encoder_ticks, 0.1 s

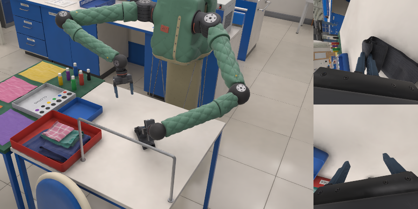R joints 87 49 -111 134 61 -60 37, 551 -103 96, 17 24 -96, -82 57 0, 91. L joints 62 42 -78 81 128 -85 -10, 752 170 66, -54 -65 -54, 35 41 -84, 7. Torso joints 728. Base. Camera 2056 918 1242, -74 -39 -56, -49 87 4
3038,2608,780,3568,2739,1362,2464,91,2753,2530,1165,2971,3504,1076,1937,7,728,0,0,2048

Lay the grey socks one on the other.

3038,2608,780,3568,2739,1362,2463,91,2765,2534,1157,3006,3476,1080,1956,7,728,0,0,2048
